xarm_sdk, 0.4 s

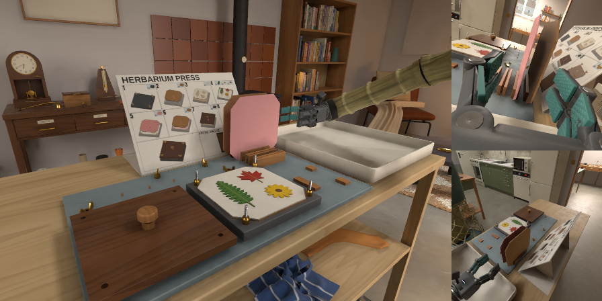R 944 -449 947, 26 97 0, 97 -26 1, 72. Base. Camera 555 380 1140, 60 -72 -34, -77 -64 1
arm.set_servo_cartesian([944.4, -449.4, 946.6, 70.2, -89.5, -175.1])
arm.set_gripper_position(548)
base.move(0.0, 0.0, 0.0)

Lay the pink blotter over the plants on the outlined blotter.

arm.set_servo_cartesian([944.4, -449.7, 946.9, 73.0, -89.5, -177.9])
arm.set_gripper_position(149)
